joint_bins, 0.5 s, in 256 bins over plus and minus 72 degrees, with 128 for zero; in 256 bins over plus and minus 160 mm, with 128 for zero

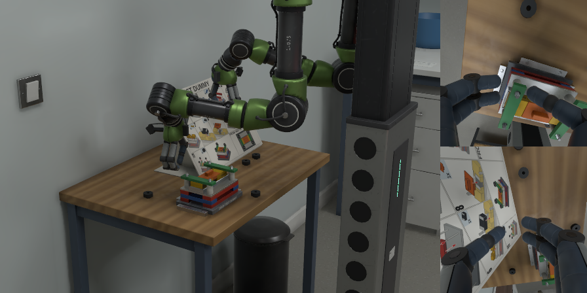R joints -31 -6 118 -23 -80 -146, 436 -57 211, 0 1 -100, -99 10 0, 22, tips 0 -20 146, 12 19 146, -12 19 147. L joints 20 -8 106 41 -102 90, 400 263 121, -2 -1 -100, 21 -98 0, 30, tips 0 24 130, 12 -23 131, -12 -23 131. Torso joints 822. Base. Camera -705 1761 848, 51 -79 -34, -84 -54 0

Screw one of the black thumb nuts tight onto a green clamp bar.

128 128 128 128 128 128 44 128 128 128 128 128 128 128 128 128 126 131 117 127 146 137 61 128 128 128 128 128 128 128 128 128 128 128 128 128
